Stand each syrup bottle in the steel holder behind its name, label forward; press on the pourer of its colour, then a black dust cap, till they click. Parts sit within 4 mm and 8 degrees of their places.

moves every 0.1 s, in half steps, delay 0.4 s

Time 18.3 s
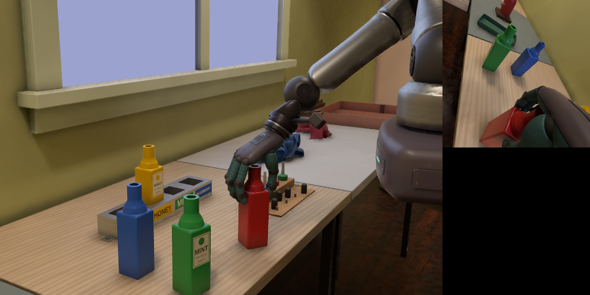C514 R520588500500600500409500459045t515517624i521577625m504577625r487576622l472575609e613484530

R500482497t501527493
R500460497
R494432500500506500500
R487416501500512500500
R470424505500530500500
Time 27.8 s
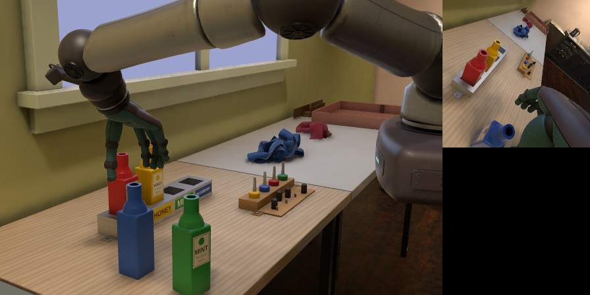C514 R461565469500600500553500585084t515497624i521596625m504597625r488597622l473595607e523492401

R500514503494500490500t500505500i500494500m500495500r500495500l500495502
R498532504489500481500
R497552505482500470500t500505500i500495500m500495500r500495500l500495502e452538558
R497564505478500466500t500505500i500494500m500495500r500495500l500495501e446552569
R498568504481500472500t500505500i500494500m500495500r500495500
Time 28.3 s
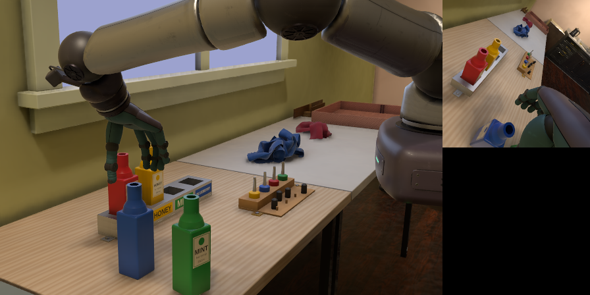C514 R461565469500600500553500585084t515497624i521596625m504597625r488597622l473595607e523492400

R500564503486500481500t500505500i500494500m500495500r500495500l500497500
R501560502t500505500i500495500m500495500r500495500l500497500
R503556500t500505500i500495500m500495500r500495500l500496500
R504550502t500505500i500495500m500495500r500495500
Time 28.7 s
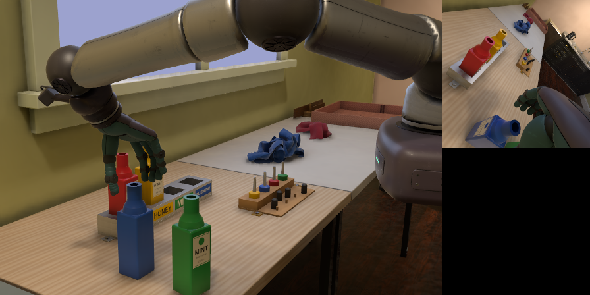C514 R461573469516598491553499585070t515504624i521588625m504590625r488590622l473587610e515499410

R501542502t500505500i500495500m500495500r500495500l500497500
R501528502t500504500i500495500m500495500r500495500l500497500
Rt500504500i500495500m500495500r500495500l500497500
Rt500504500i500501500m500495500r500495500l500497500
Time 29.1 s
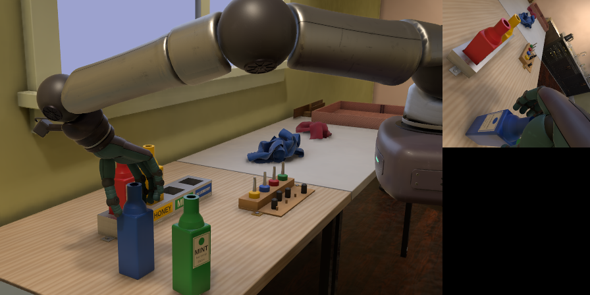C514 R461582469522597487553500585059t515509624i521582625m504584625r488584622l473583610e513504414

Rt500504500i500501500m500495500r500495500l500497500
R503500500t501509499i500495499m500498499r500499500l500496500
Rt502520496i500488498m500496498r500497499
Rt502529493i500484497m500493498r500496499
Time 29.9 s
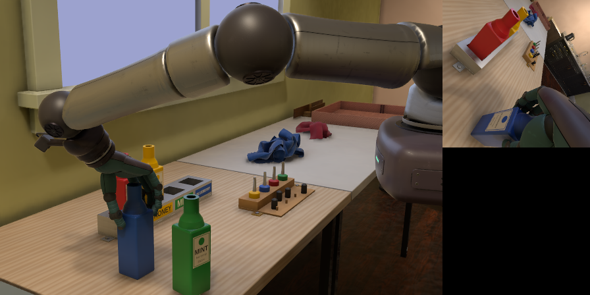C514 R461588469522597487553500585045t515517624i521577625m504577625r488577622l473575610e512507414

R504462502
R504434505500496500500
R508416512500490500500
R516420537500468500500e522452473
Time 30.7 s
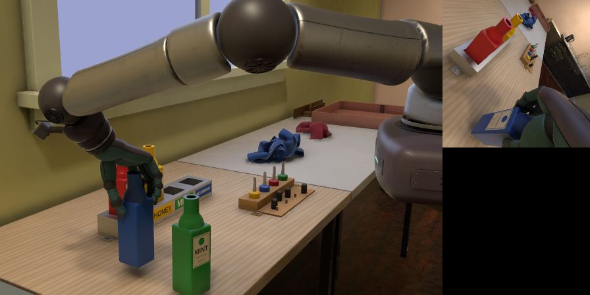C514 R461580470522597487551500586043t516518624i521576625m504576625r487576621l473573610e513502413

R546492601503406500500t499527493r501496499
R547492602503406500500
R548494601503404500500
R547494602503404500500
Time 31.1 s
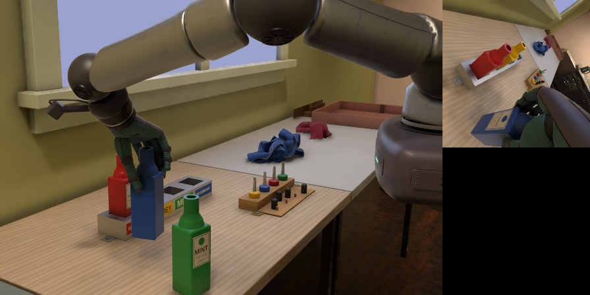C514 R466573481525597495517501598043t516518624i521576625m504576625r487576621l473573610e519493407

R544496602500406500500
R536494593501416502500
R529492581501426502500
R521488572501432504500
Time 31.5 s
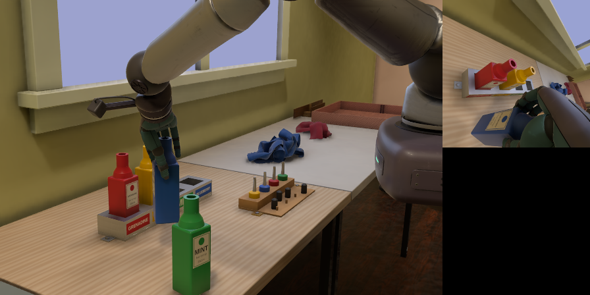C514 R474572500524597510460501591043t515518624i521576625m504576625r488575621l473573610e523473415

R518488566501438504500
R514488565500442503500
R511488562500446503500
R510488560500448503500
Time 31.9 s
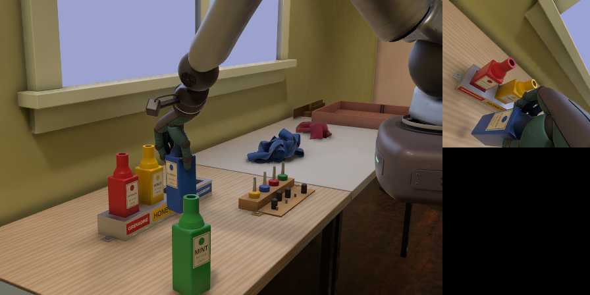C514 R479573516518596519423502564043t515518624i521576625m504576625r488575621l473573610e527454446

R509488559500450503500
R507490560500450503500
R507492560498450501500
R507492563498450501500
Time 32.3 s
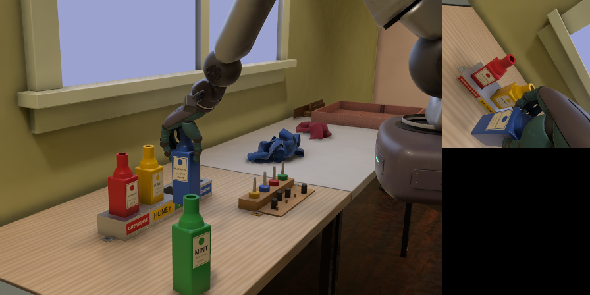C514 R481573525512596524408502539043t515518624i521576625m504576625r488575621l473573610e537448470

R507490568500448503500
R505486573500444503500e666632663
R503484582500438503500e659668645
R505484597500428503500e632696621
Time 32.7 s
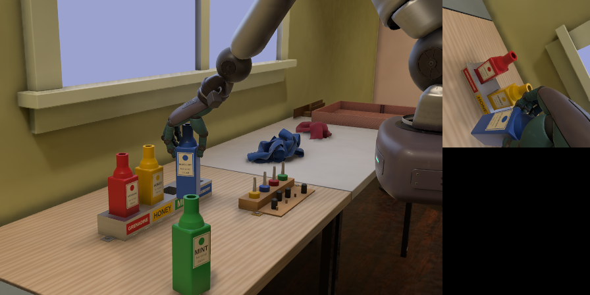C514 R482573535504597526400502507043t515518624i521576625m504576625r488575621l473573610e560452505

R508486610498418504500e586706592
R511486616498410504500e527690561
R511492610498410504500
R509498598500414503500
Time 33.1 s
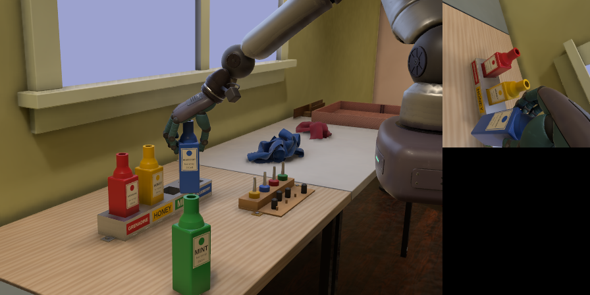C514 R482572545497597526402502480043t515518624i521576625m504576625r488575621l473573610e579468525

R509506580498428501500
R506514556498446501500t498527493m501492498r500497500
R504516531500466500500
R503510513
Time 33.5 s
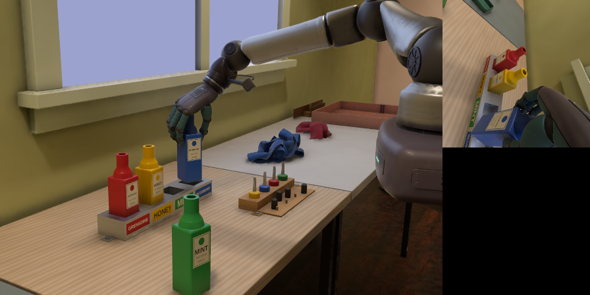C514 R482571563485597521422501438043t515518624i521576625m504576625r488575621l473573610e588499537

hold
hold
hold
hold
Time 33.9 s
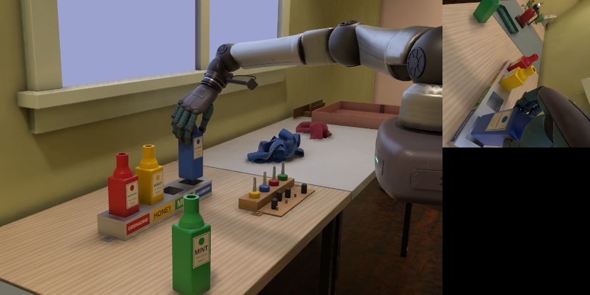C514 R483574574478597513448500415043t514518624i521576625m504576625r488576622l473573610e572511536

R500494497t501527493i500485497r500495499
hold
R499498496
R499502496
R498506494
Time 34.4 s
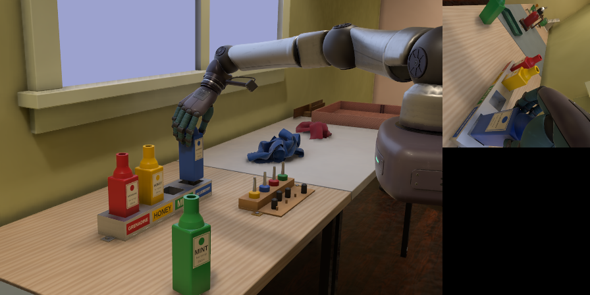C514 R483575575478597513449500414043t514518624i521576625m504576625r488576622l473573610e571512536

R500508494
R502508496
R503508497
R503508497
R502510496
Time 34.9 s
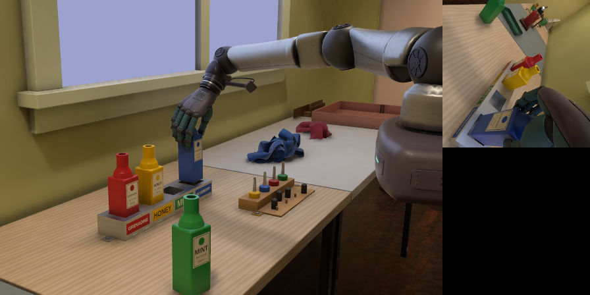C514 R483575575478597513449500414043t514518624i521576625m504576625r488576622l473573610e570512536

R502510496500500503500t502527493
R502510499
R502508499
R502508499
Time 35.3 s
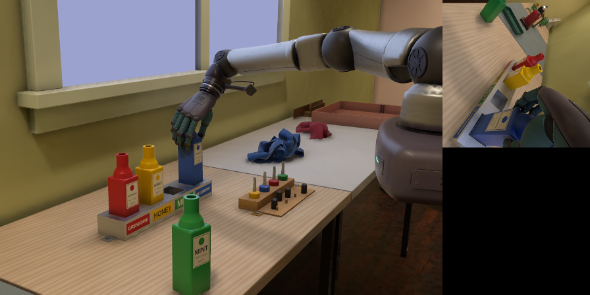C514 R483578575478597513449500414043t514518624i521576625m504576625r488576622l473573610e570513536

R503508497
R503508497
R503508497
R503510497
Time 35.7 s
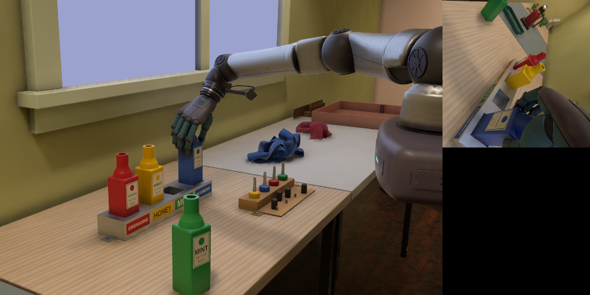C514 R483580575477597513449500414043t515518624i522576625m504576625r488576622l473573610e570515536

R503510497
R503510497
R502508499
R500508497
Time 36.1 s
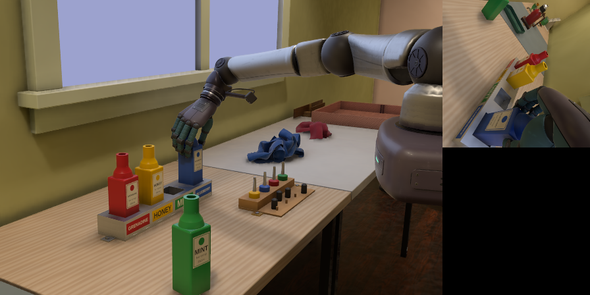C514 R483583575477596513449500414043t515518624i522576625m504576625r488576622l473573610e570516536

R502508496
R502508496
hold
R502502499
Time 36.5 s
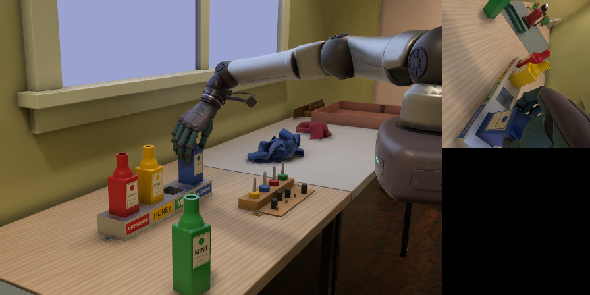C514 R483585575477596513449500414043t515518624i522576625m504576625r488576622l473573610e570517536

R502502499
hold
R502496499
hold
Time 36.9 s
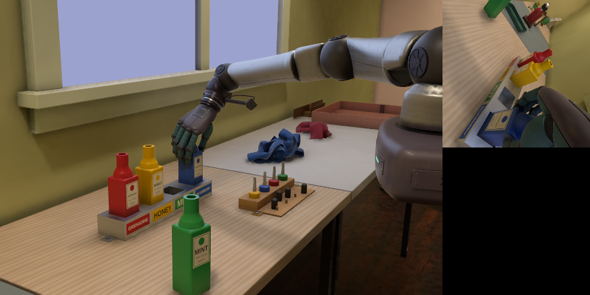C514 R483586574477596513449500414043t515518624i522576625m504576625r488576622l473573610e570518536

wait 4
Rt500514498i499492499m500496500r500498500
R502494499t500501500i500499500m500499500r500499500
Rt500498500i500502500m500502500r500502500l500502500
Rt500496500i500504500m500504500r500504500l500505500
R500496497t500490500i500510500m500511500r500509500l500514500
R500494497t500479499i500520499m500521499r500519500l500520497
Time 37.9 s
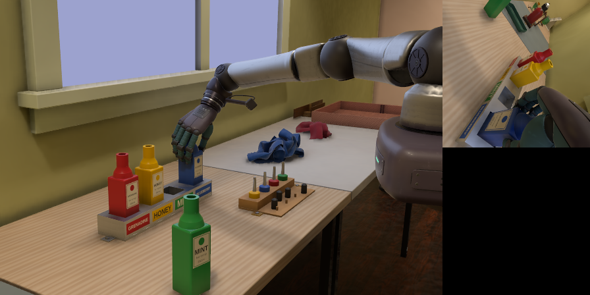C514 R483586574477596513449500414044t515518624i521576625m504576625r488576622l473573610e570518536

R502482496t500483500i500517500m500516500
R502462496t500491500i500509500m500508500
R503432497
R502406496
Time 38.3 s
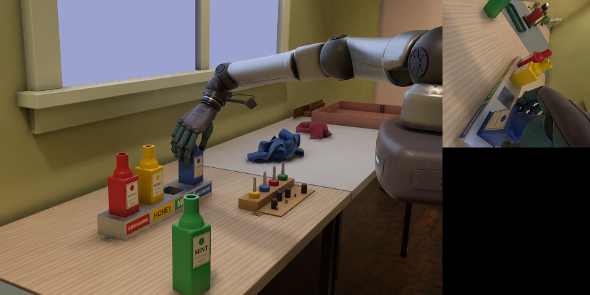C514 R483586575477596513449500414059t515510625i521584626m504584626r488583622l472583610e570518536

R502390487
R502388472499500498500
R504414435497502497500
R507446396496506495500e571444505
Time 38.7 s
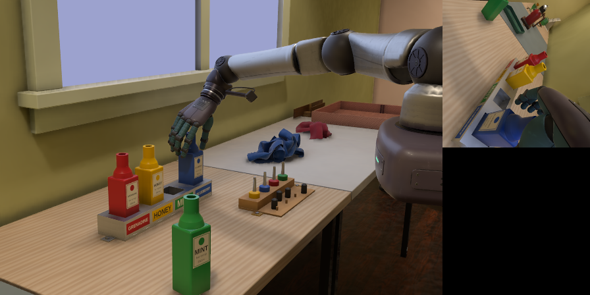C514 R483579575477596513449500414085t515497625i521597625m504596626r488597622l473595607e570515536

R509474367496508493500
R510488353496508493500
R509494349495508494500
R509498346493508492500
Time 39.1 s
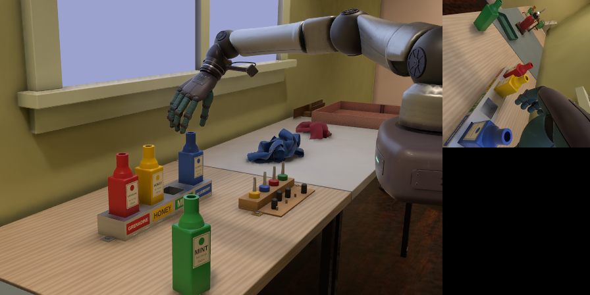C514 R483563567479597512448500414085t515497625i521597625m504596626r488597622l473595607e578502537

R510500348493508492500e530454489
R510500348493508492500
R510498348493506492500
R510498348493506492500
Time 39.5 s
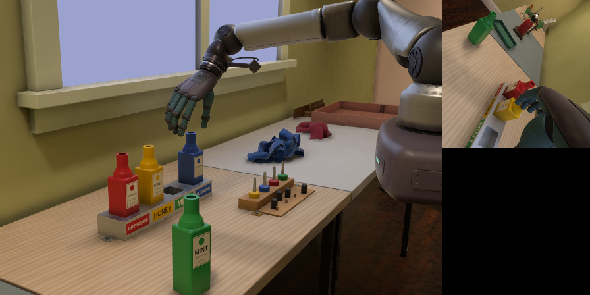C514 R484561546483598512445500417085t515497625i521597625m504596626r488597622l473595607e586495536

R509498349493508492500
R509498349493508492500
R510498350493508492500
R512498349493508492500e465446472
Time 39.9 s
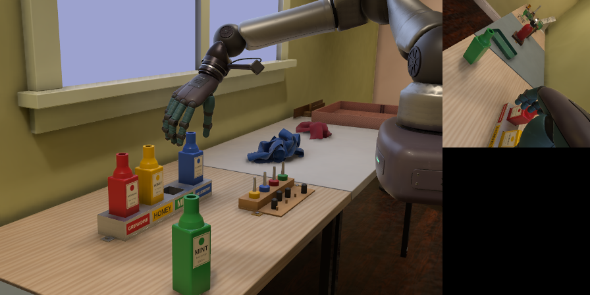C514 R486561522488599509441500419085t515497625i521597625m504596626r488597622l473595607e590487534

R512500349493508492500e458446467
R510498350493508495500e447444461
R510498350493508495500e439438452
R510498353493508495500e433438444
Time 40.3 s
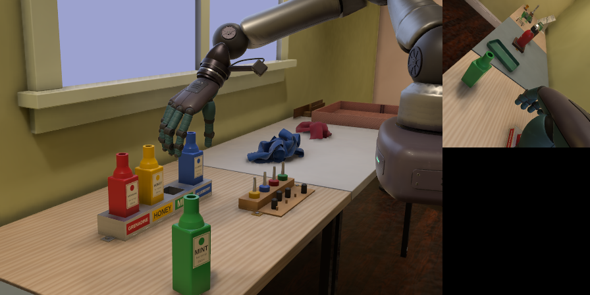C514 R487561495493600506437500422085t515497625i521597625m504596626r488597622l473595607e585474529

R511502360495506494500
R510508375495506494500
R508516406
R506522437496504498500
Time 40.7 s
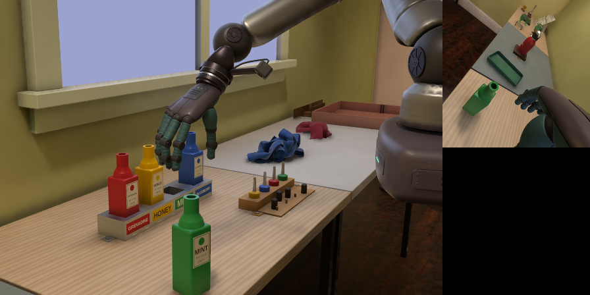C514 R489561470497600503434500425085t515497625i521597625m504596626r488597622l473595607e576465522

R505518466
hold
hold
hold
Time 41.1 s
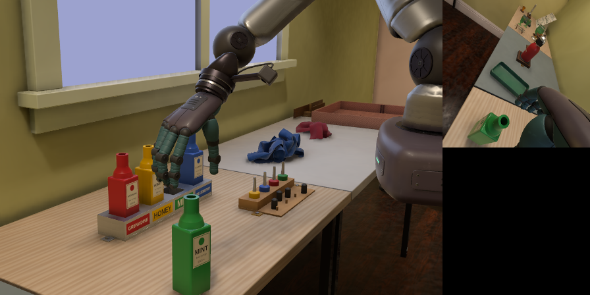C514 R490563454499600501432500427085t515497625i521597625m504596626r488597622l473595607e568458514

hold
hold
hold
R502500499
hold
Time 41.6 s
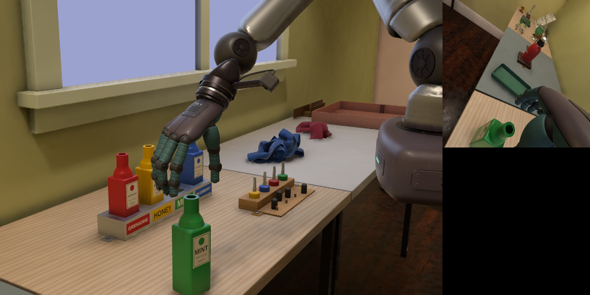C514 R490565451500600500431500428085t515497625i521597625m504596626r488597622l473595607e564458512

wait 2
R502514499503500503500t500504500i500495500m500496500r500496500l500491502
R502532499507500505500l500488502
R503552497509500508500t500504500m500495500r500496500l500489502
R503564497509500508500t500504500i500495500m500495500r500496500l500492501
R503566497508500509500t500504500m500495500r500496500l500493500
R503562500i500495500m500495500r500495500l500495500
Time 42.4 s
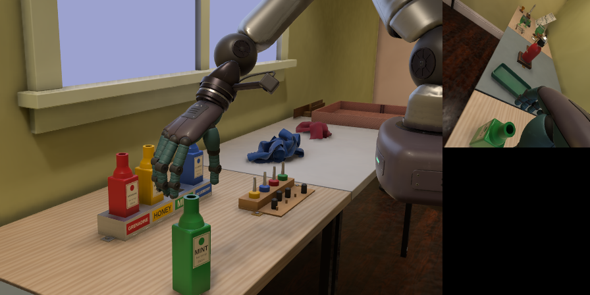C514 R490566451499600501431500428080t515499625i521594626m504594626r488595622l473590608e563458512

R503558500t500504500i500495500m500495500r500495500l500495500
R503554500t500504500i500495500m500495500r500495500l500494500
R503548500i500495500m500495500r500495500
R503542500t500504500i500495500m500495500r500495500l500495500
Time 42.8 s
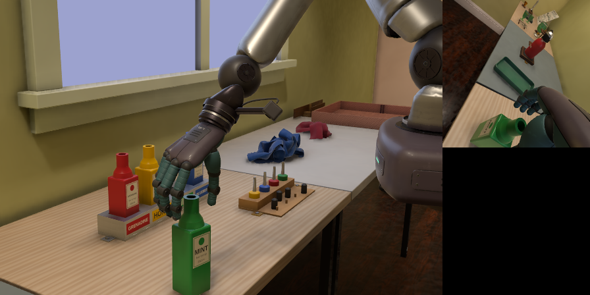C514 R490578451494600506431500428069t515504625i521588625m504588626r488589622l473577609e553458506

R503528500t500504500i500495500m500495500r500495500l500495500
Rt500504500i500495500m499495500r500495500l500495500
Rt500504500i500495500m499495500r500495500l500495500
Rt500505500i500495500m500494500r500495500l500495500
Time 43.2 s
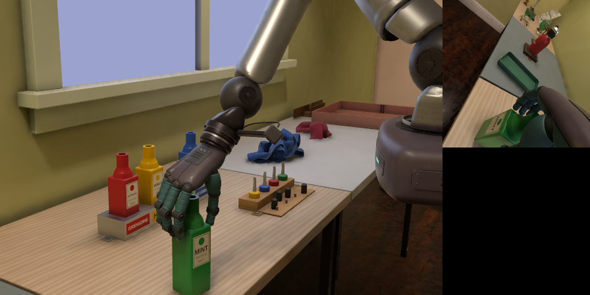C514 R490585451494600506431500427060t515508625i521583625m504582626r488584622l473572609e548461505

Rt500505500i500499500m500500499r500495500l500495500
Rt500501500i500499500m500499500r500494500l500498500
Rt500511499i499494499m500496499r500499500l500509500
Rt501522496i499488498m500493499r500497499
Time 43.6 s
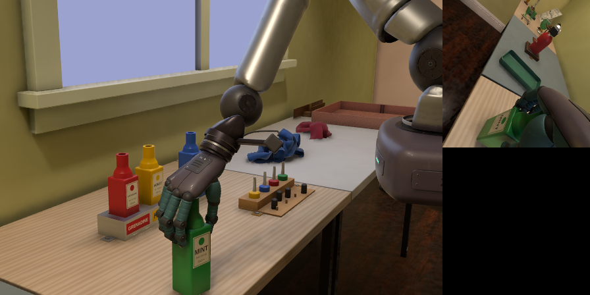C514 R490588451494600506431500427048t515513625i521576626m504576626r488577622l472565609e545462504

Rt501530493i499484497m500491498r500496499
R501496502
R501480502t501529493i500482496m501489497l500498500
R501460502r500495499
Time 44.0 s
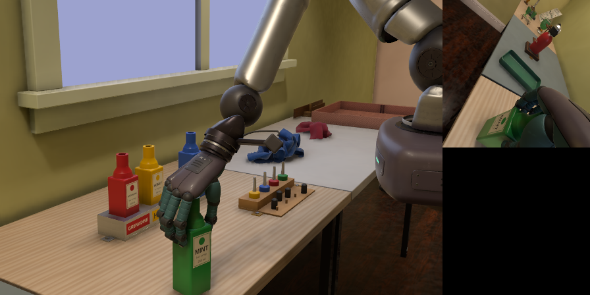C514 R490588451494600506431500427045t516516625i521576625m504575625r488575622l472570609e545462504

R501432504i500482496
R502416517
R499420551500496500500
R498440589500494500500
